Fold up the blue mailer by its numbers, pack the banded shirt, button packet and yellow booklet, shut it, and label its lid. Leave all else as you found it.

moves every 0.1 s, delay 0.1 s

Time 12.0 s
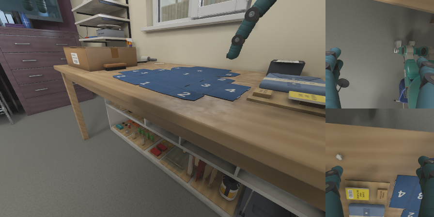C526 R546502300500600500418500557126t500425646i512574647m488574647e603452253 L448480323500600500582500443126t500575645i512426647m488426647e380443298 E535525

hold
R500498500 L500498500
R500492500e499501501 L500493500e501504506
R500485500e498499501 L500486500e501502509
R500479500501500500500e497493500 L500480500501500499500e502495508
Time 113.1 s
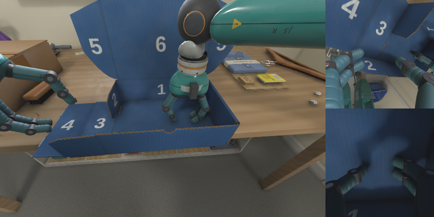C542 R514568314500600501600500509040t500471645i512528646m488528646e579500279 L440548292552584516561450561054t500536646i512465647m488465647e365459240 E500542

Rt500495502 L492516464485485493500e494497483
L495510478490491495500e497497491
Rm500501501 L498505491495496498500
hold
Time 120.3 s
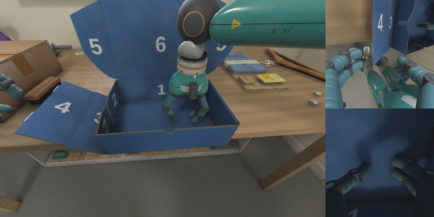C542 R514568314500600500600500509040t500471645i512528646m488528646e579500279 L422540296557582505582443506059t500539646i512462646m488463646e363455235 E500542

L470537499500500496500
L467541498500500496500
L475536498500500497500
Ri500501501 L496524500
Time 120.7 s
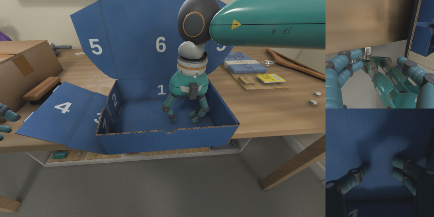C542 R514568314500600500600500509039t500471645i512528646m488529646e579500278 L409556294561579504579439506060t500539646i512462646m488463646e363463236 E500542

L513514502
L519509502
L520503502
L521487502
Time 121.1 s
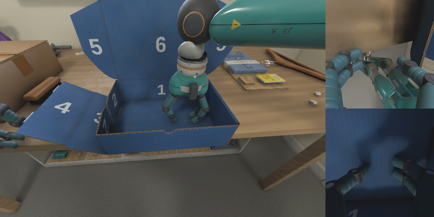C542 R514568314500600501600500509040t500471645i512528646m488529646e579500279 L416561295561579504579439506060t500539646i512462646m488463646e364467239 E500542

Rt500494502m500503502 L523474502500500501500
L525470502500500502500
L527472502500500504500
L529474503500500505500
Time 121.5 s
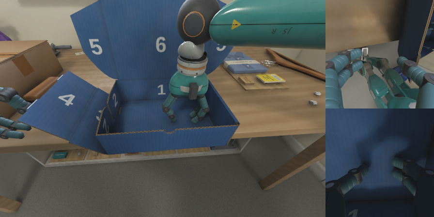C542 R514568314500600501600500509040t500471645i512528647m488528647e579500279 L427549296559581505581441506059t500539646i512462646m488463646e364460239 E500542

L531478505499500505500
L533482509499500505500e510491521
L535485513499500506500
Rt500494501 L536489515499500506500
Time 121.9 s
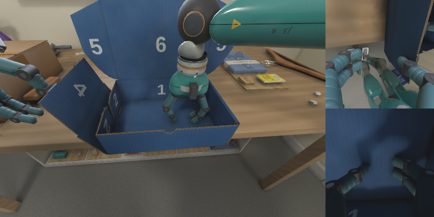C542 R514568314500600500600500509040t500471645i512528647m488528647e579500279 L441540299552585504585448506059t500539646i512462646m488463646e368455247 E500542

L534493515500500505500
L531499514500500503500
Ri500502500m500503501 L525507513499499502500
L517515513t500501499
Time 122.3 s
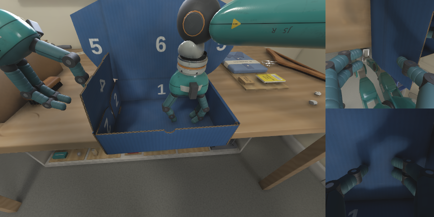C542 R514568314500600501600500509040t500471645i512528647m488528647e579500279 L455539305547588504588453507059t500538646i512462646m488463646e376457259 E500542

L511521513500500501500
L509523512500500502500t500502500
L511523510500500506500t500500501i500501500m500501500
L516522507499500512500t500490499i500507499m500507499
